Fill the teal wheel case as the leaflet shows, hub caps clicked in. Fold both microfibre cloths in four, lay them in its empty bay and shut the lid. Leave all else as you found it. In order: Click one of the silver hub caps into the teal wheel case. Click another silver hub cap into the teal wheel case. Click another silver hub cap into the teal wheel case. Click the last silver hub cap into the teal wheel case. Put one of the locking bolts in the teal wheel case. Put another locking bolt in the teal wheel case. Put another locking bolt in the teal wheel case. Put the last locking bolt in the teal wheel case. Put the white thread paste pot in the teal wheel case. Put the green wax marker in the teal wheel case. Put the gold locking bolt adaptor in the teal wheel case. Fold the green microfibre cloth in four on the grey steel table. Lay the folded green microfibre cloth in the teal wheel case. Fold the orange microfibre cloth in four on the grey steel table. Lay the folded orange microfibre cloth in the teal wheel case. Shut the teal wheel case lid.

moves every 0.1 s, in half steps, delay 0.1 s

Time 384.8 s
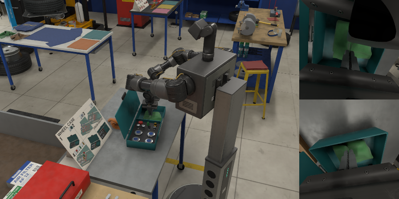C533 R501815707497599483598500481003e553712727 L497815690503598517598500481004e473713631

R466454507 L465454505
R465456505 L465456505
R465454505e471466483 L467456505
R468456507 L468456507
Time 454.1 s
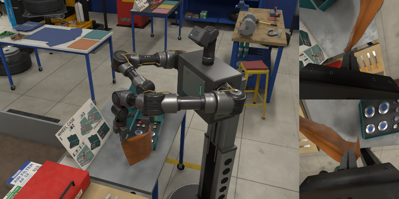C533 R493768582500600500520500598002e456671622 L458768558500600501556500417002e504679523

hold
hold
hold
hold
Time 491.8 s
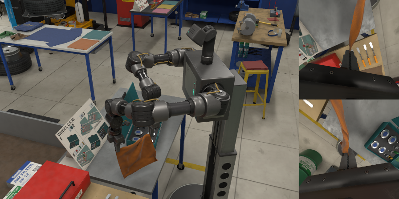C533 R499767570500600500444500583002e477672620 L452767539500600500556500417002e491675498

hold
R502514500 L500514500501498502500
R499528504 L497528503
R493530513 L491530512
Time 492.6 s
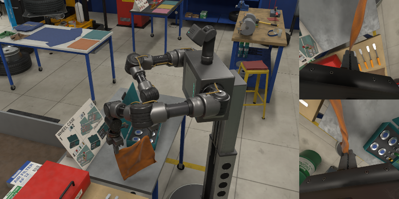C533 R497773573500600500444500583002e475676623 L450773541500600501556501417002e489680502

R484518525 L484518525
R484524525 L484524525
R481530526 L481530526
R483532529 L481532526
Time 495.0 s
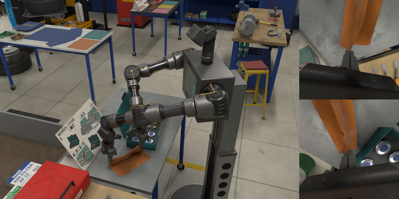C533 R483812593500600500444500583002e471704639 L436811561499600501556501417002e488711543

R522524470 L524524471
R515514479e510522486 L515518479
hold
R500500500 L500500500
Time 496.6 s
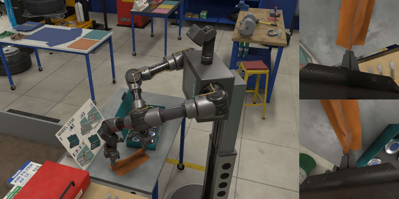C533 R487812589500600500444500583002e473706635 L441812557499600500556501417002e487709532

R499450520 L500446518
R500450518 L502446519
R498450516 L500446516
R499452514 L501448515
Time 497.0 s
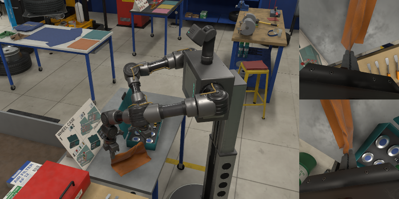C533 R487802592500600500444500583002e470698640 L440800561500600500556500417002e486701531

R497452512 L499446514
R495456511 L497446512500502500500
R496458509 L496446509
R496458509 L494446509
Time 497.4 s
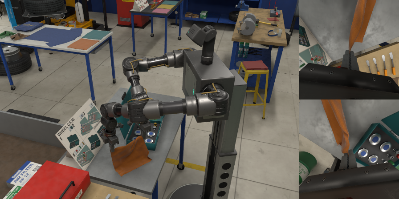C533 R486792595500600500444500583002e468691644 L440789564500600500556500417002e485694531

R494456509 L494446509
R494458509 L496446509
R494462507e500464508 L496448509
R496482507 L496466507
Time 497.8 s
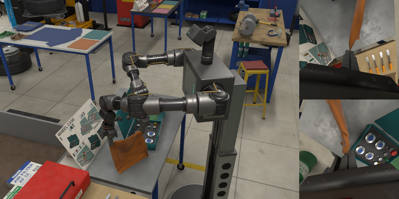C533 R485783597500600500444500583002e468684647 L439778566500600500556500417002e484687531

R497504505 L497486505
R497520503 L497502503
R498522501 L498510501
R500514500
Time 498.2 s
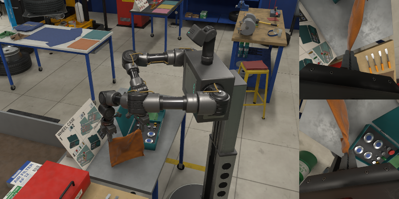C533 R484782598500600500444500583002e467682648 L438774567500600500556500417002e484684532

hold
hold
hold
hold
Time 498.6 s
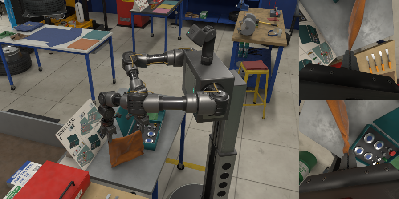C533 R484784598500600500444500583002e467684648 L438775567500600500556500417002e484685533

hold
hold
hold
hold
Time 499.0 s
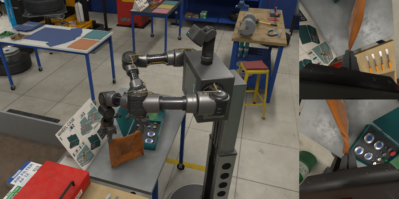C533 R484784598500600500444500583002e467684648 L438775567500600500556500417002e484685533

hold
hold
hold
hold
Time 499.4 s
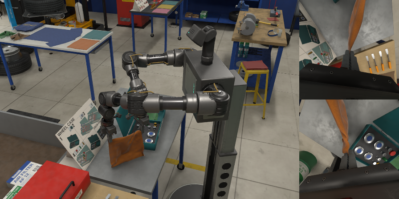C533 R484784598500600500444500583002e467684648 L438775567500600500556500417002e484685533

hold
hold
hold
hold
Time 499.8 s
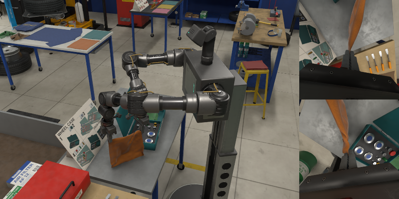C533 R484784598500600500444500583002e467684648 L438775567500600500556500417002e484685533

hold
R500506502 L500510500
R499512504 L500518502500498500500
R499514506 L499522504
R500514502 L497520503
R506514491 L506518493
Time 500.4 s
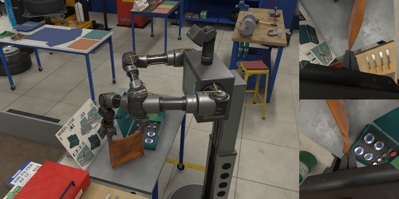C533 R484786599500600500444500583002e467685648 L438778567500600500556500417002e484687534

R515512479 L515516479
R520510470 L520514470
R521510466 L521514466
R522510468 L520514468
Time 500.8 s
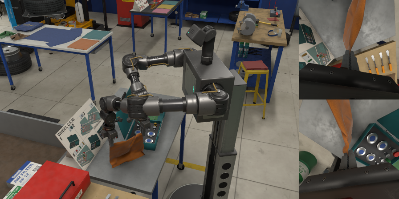C533 R486788595500600500444500583002e468688644 L440781564500600500556500417002e484689529

R521512472 L521514472
R518516476 L519518474
R518522476 L518522476500500498500
R516524475 L518526476
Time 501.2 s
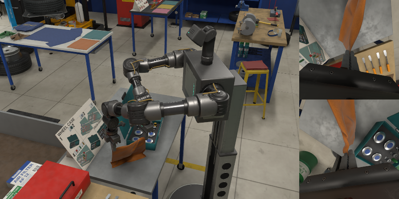C533 R490791589500600500444500583002e470691637 L444785558500600500556500417002e485690520

R519526474 L519526474
R517524473 L517526473
R518526476 L517526473
R518524476 L518526476
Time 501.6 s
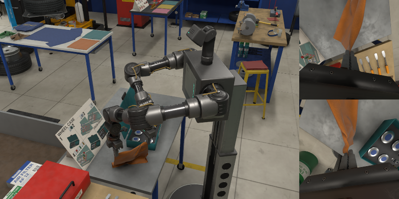C533 R494796584500600500444500583002e472696631 L448790553501600500556500417002e486694514

R518524476 L518526476
R518524476 L518526476
R516526475 L519526474
R519526474 L518526476
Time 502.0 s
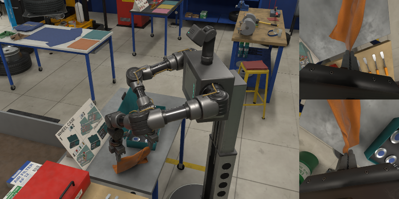C533 R497802579500600500444500583002e475701625 L452796547501600500556500417002e488697509

R516524475e516534485 L516526475
R518524476e518538484 L516526475
R516526477500500500500 L518526476
R517526473 L518526476
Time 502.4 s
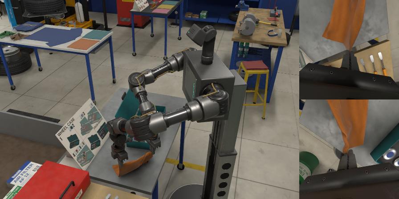C533 R501807573500600500444500583002e479708621 L455801542501600500556500417002e490700504

R516524477e518530486 L513526479
R502520499e508538510 L503528497
R489520520 L487528519
R477520534 L477526536
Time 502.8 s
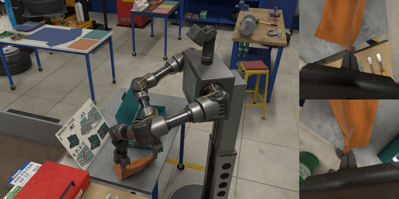C533 R504812569500600500444500583002e482714619 L458807538501600500556500417002e492704501

R476518537 L476528537
R477518536 L477528534
R480516530 L481524528
R489510518 L489516518
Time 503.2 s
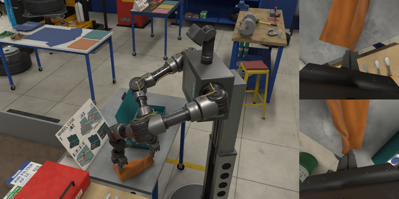C533 R499816577500600500444500583002e480717625 L453813545501600500556499417002e490709511

L496506507500500502500
hold
R500500500 L500498500
hold
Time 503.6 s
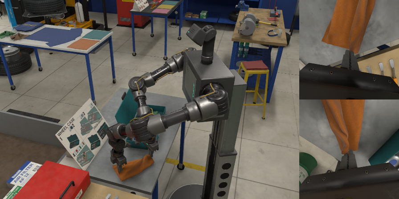C533 R497817579500600500444500583002e479717628 L452815548500600500556500417002e489710515

hold
hold
hold
hold
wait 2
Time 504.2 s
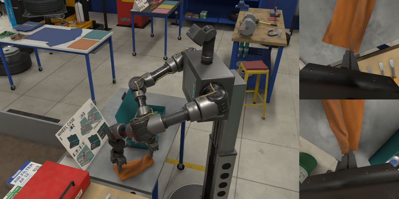C533 R497817579500600500444500583002e479717628 L451815548500600500556500417002e489710515

hold
hold
R497486503 L497488503
R494472507 L496474507
R491456512 L493460513
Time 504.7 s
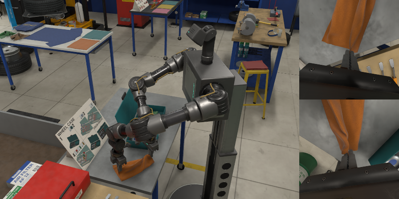C533 R497817579500600500444500583002e478717628 L451814548500600500556500417002e489710515

R490448516 L490452516
R487442518 L489446518
R488442516 L489444518
R490442516 L489446518
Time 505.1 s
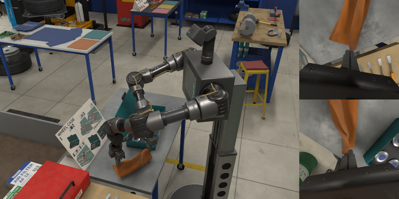C533 R495806582500600500444500583002e475709632 L449805551500600500556500417002e488704515

R490440516 L487444518
R487440518 L488446516
R483442519e486438515 L488444514
R479446519500498498500e488428514 L487446511500498500500
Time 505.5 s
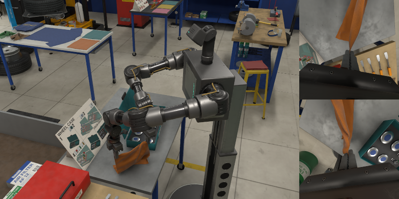C533 R493794585500600500444500583002e471700636 L447793554500600500556500417002e486697517

R475448519500494498500e489434520 L486448507500494500500
R470452520500488500500e491448527 L487454503500486500500e497482503
R464456520500480500500 L490460500500480500500e500472500
R458458521500476500500 L487460495500476500500e497458503
